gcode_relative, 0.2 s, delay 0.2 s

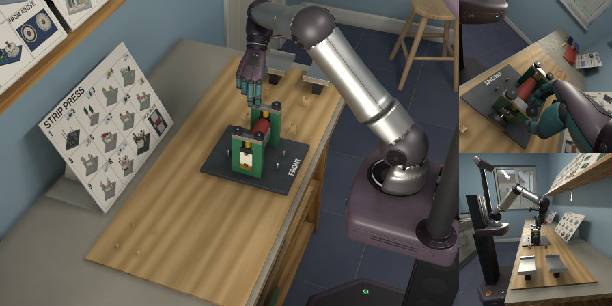R 491 -167 175, 1 0 -100, -15 99 0, 35, tips 15 21 124, 24 72 125, 6 72 125, -10 40 66, -21 39 60. Base. Camera 15 1202 1237, 28 -70 -66, -93 -38 0

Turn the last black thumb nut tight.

G91 G1 X0.5 Y0.8 Z-0.2 A0.0 B-0.1 C0.2 S26.0
M100 (thumb) 0.0 3.0 0.0
M100 (index) 0.0 -2.0 0.0
M100 (middle) 0.0 -3.0 0.0
